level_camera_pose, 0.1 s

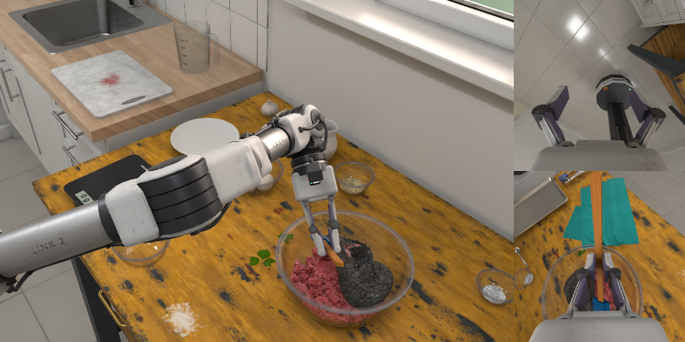R 125 649 618, 21 66 -72, -98 17 -12, 12. L -876 688 1143, 0 100 0, 99 0 -12, 96. Camera 855, 0 62 79, 100 0 0
R531662404521566428402517488012 L281672536500600500599500488096

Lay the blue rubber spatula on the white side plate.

R531659407521573435402518489000
